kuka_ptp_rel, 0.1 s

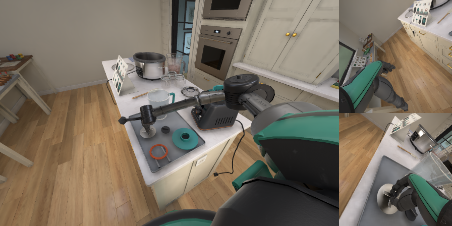R joints 82 43 -105 105 39 -70 94, 510 -151 50, 1 -1 -100, 96 -28 1, 6, tips 16 35 124, 24 56 125, 6 57 125, -10 40 61, -21 39 56. L joints 30 78 9 113 79 -95 20, 410 406 375, 0 0 -100, -100 0 0, 96, tips 15 12 123, 21 -106 124, 4 -106 125, -13 -107 122, -28 -104 102. Torso joints 384. Base. Head -30 40. Camera 81 -42 537, 65 -38 -65, -50 -87 1

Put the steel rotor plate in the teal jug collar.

R: PTP_REL {A1 0.89, A2 0.54, A3 0.75, A4 0.98, A5 1.08, A6 -0.99, A7 -0.76}
R: GRIP(0.0)
R: SET_ring({ring_x 0.1, ring_y 0.0, ring_z -1.7})
R: SET_little({little_x 0.0, little_y 0.2, little_z -1.2})
L: PTP_REL {A1 -0.22, A2 -0.09, A3 0.30, A4 0.04, A5 -0.04, A6 -0.09, A7 -0.03}
